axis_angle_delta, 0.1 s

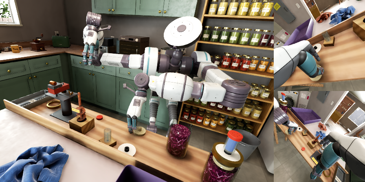R 371 -548 324, 0 0 -100, 100 0 0, 119, tips 21 -14 152, 30 130 154, 6 130 155. L 615 -263 36, 1 0 -100, -100 10 -1, 17, tips 21 -32 153, 23 -84 155, 9 -54 93. Camera 1233 -228 532, -91 -4 -41, -7 100 7

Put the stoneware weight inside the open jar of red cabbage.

right position: 0.0 0.0 0.0
left position: 0.0 0.2 0.5; gripper: 1.8; thumb: 0.0 0.0 0.0; index: 0.0 -0.1 0.0; middle: 0.1 0.0 0.0
